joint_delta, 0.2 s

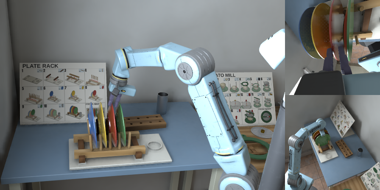R joints -10 25 -20 84 0 77 5, 612 6 1084, 17 18 -97, -64 -73 -25, 14. Torso joints 467. Camera -153 886 1638, 52 -75 -40, -80 -59 6

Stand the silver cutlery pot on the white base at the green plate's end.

R504494499476481536494500
